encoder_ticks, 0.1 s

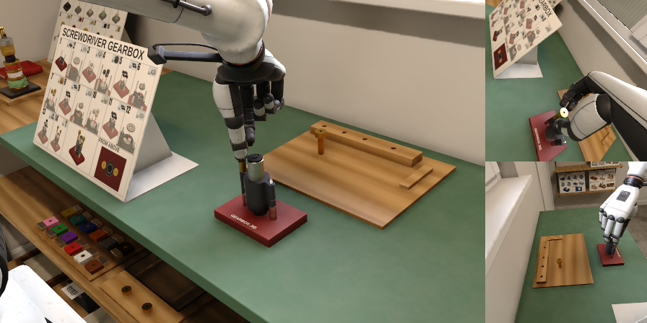R joints 19 -5 118 24 64 -100, 526 -23 149, 0 1 -100, 74 67 1, 33, tips 21 39 176, 33 94 178, 9 94 178, -14 57 94, -31 55 85. Torso joints 391. Base. Camera -20 -633 566, 58 65 -49, 71 -70 -8
2265,1995,3393,2322,2774,911,33,21,39,176,33,94,178,9,94,178,-14,57,94,-31,55,85,391,0,0,2048

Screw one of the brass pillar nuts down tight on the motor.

2264,1998,3391,2318,2776,914,28,22,42,176,33,91,178,9,90,178,-14,57,94,-30,55,85,391,0,0,2048
